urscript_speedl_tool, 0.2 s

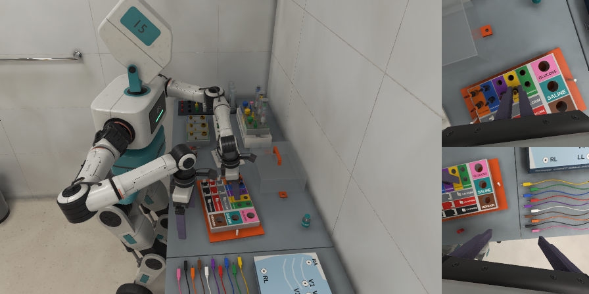R -95 826 750, 0 100 0, -13 0 -99, 128. L 87 942 990, 17 98 -1, -5 0 -100, 15. Base. Camera 994, 1 58 82, 100 -2 0

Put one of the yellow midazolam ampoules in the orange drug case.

speedl(in_tool([0.000, 0.000, 0.000, 0.00, 0.00, 0.00]), a=5) # right
rq_move(0) # right
speedl(in_tool([0.000, 0.000, 0.005, -0.02, 0.00, 0.00]), a=5) # left
rq_move(195) # left
set_base([0.000, 0.000, 0.00])
